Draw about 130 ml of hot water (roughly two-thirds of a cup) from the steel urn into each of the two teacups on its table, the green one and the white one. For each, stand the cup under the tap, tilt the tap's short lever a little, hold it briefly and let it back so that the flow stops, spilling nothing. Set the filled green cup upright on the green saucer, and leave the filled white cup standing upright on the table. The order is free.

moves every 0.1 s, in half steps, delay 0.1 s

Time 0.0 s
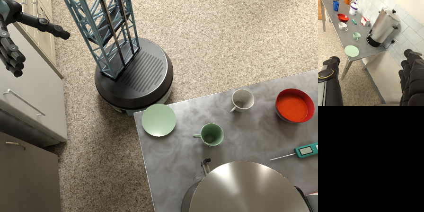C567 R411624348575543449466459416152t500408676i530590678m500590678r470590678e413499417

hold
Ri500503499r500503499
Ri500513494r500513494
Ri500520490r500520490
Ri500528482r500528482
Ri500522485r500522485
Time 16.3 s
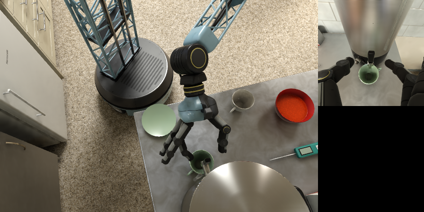C567 R526672285518555418402500478077t500446676i530624657m500546678r470624657e566627443

R504496487t500505500m500495500
R504498489t500505500m500495500
R502498489t500505500m500495500
R501498492t500505500m500495500
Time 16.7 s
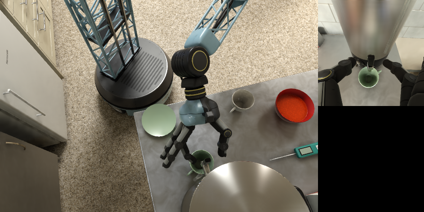C567 R526671282518555418402500479065t500452676i530624657m500539678r470624657e566626441

R503498491t500505500m500495500
R503500491t500505500m500495500
R501500494t500505500m500495500
R499500494t500505500m500495500
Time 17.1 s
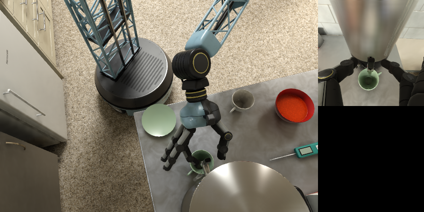C567 R527671280518555418402500478055t500456676i530624657m500535678r470624657e565625440

R499498496t500505500m500495500
Rt500505500m500495500
R500500498t500505500m500495500
Rt500505500m500495500
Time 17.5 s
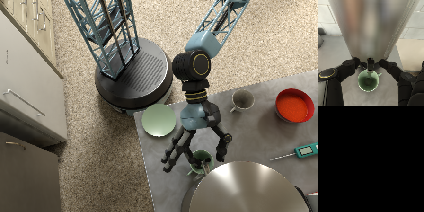C567 R527671279518555418402500478045t500461676i530624657m500529678r470624657e565625439

Rt500505500m500495500
Rt500505500m500495500
Rt500505500m500495500
Rt500505500m500495500
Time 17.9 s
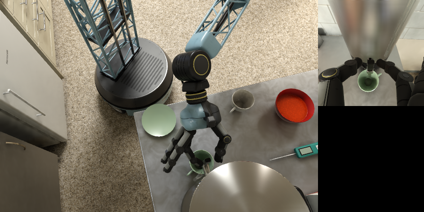C567 R527671279518555418402500479032t500467676i530624657m500522678r470624657e565625439

Rt500505500m500495500
Rt500505500m500495500
Rt500505500m500495500
Rt500505500m500499500
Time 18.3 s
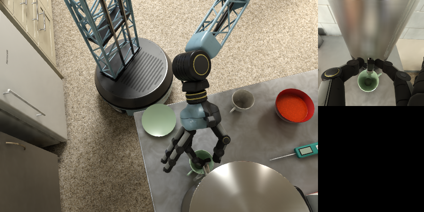C567 R527671279518555418402500479023t500472676i530624657m500518678r470624657e565625439

Rt500505500
Rt500505500m500501499
Rt500505500
Rt500505500
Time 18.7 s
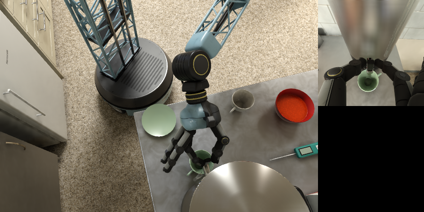C567 R527671279518555418402500479017t500478676i530624657m500518678r470624657e565625439

Rt500501500
Rt500503499i500499501m500493498r500499501
Rt500506497i500494505m500486495r500495505
Rt500509496i500493506m500483493r500493506
Rt500509496i500493506m500484494r500492507
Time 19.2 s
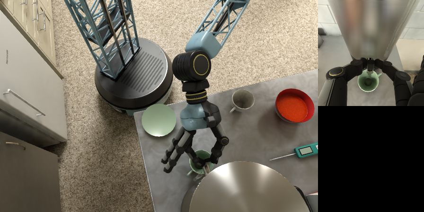C567 R527671279518555418402500479013t500480676i530620661m500516677r470620661e565625439

R501500504t500510496i500492506r500490507
R498500511i500492506r500493505e502510510
R497500517i500492506r500494504
R497504521i500492505r500492505
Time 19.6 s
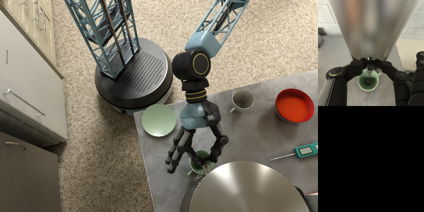C567 R526671281518555418402500479013t500480675i530612668m500516677r470610668e565627440

R497506519
R497508517i500497502
R498506512i500496502r500496502
Ri500495503r500496502
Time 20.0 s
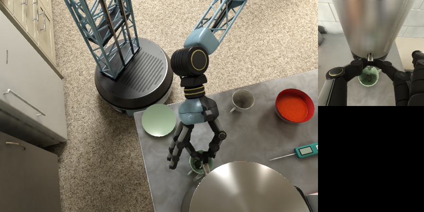C567 R526672284518555418402500479013t500481675i530606671m500516678r470604672e566627442

Ri500497502m500484494
Ri500497501r500496502
hold
Rt500509497i500499500r500497501
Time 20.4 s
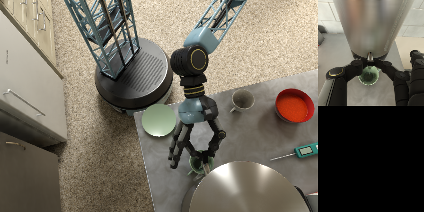C567 R526672284518555418402500479013t500481675i530601674m500517678r470600674e566628443

Ri500497501r500498501
Ri500496502r500498501
Rr500497501
Ri500496502r500498501
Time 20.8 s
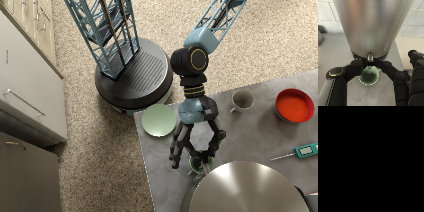C567 R526672284518555418402500479013t500481675i530597675m500517678r470596676e566628443

hold
hold
hold
hold
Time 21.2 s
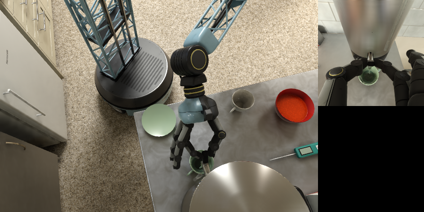C567 R526672284518555418402500479013t500481675i530595676m500517678r470595676e566628443

hold
hold
hold
hold
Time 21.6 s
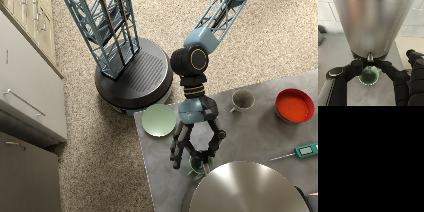C567 R526672284518555418402500479013t500481675i530595677m500517678r470595676e566628443

hold
hold
hold
hold
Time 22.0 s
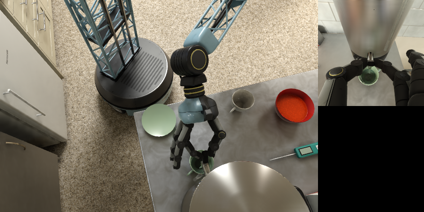C567 R526672284518555418402500479013t500481675i530595677m500517678r470595676e566628443

hold
hold
hold
hold
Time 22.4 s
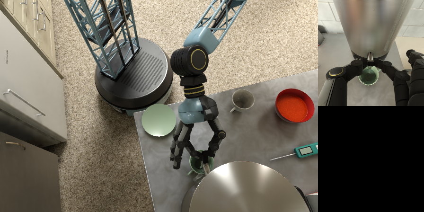C567 R526672284518555418402500479013t500481675i530595677m500517678r470595676e566628443

hold
hold
hold
hold
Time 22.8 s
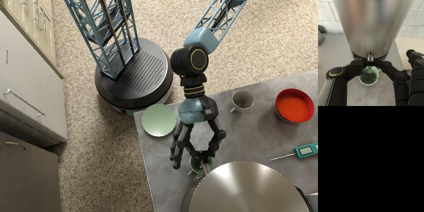C567 R526672284518555418402500479013t500481675i530595677m500517678r470595676e566628443

hold
hold
hold
hold
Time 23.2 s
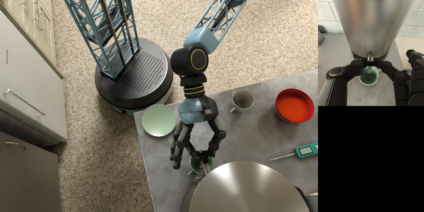C567 R526672284518555418402500479013t500481675i530595677m500517678r470595676e566628443

hold
hold
hold
hold
